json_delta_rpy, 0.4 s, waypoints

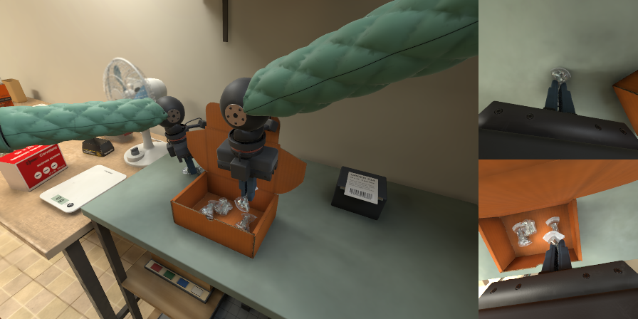R 674 64 118, 11 -1 -99, 7 -100 2, 4. L 807 329 15, 17 -17 -97, -69 -72 0, 4. Base. Camera 307 -101 452, 76 39 -52, 47 -88 3

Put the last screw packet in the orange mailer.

{"right": {"position": {"x": 9.8, "y": 33.6, "z": -61.5}, "rotation": {"roll": 1.0, "pitch": -1.5, "yaw": -3.5}, "grip": 0.01}, "left": {"position": {"x": 0.2, "y": -0.2, "z": 0.2}, "grip": 0.00}, "base": {"forward": 0.0, "left": 0.1, "turn_left": 0.0}}
